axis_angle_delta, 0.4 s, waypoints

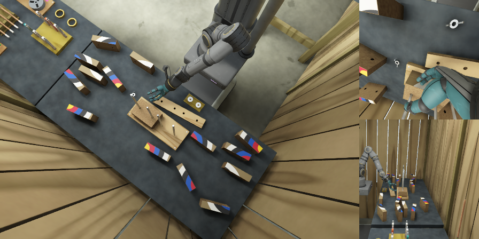R 467 -98 119, 86 -50 -5, 2 13 -99, 55, tips 13 6 104, 18 73 106, 3 73 105. Base. Camera 662 231 1296, -16 -11 -98, -60 80 0

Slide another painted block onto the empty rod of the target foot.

position: -0.1 -8.7 5.8; rotation: 0.82 -0.05 -0.57 34.5; gripper: 5.5; thumb: 0.0 0.0 0.0; index: 0.0 -0.1 0.0; middle: 0.0 0.0 0.0
base: 0.0 0.0 0.0
